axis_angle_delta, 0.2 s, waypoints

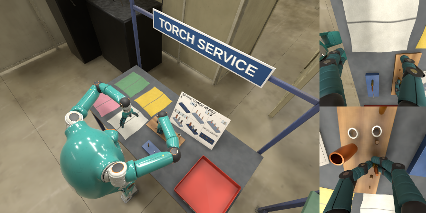R 487 -120 898, 0 0 -100, -98 -21 0, 0, tips 0 -8 145, 12 5 145, -12 12 147. L 341 94 988, -1 -1 -100, 100 -10 -1, 126, tips 0 75 145, 12 -74 147, -12 -74 147. Base. Camera 6 -566 2166, 41 41 -82, 70 -71 0

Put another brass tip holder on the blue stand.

right position: 0.0 0.0 0.2; thumb: 0.0 0.4 -0.2; index: 0.0 0.0 0.0; middle: 0.0 -0.8 -0.3
left position: 0.0 0.0 0.0
base: 0.0 0.0 0.0
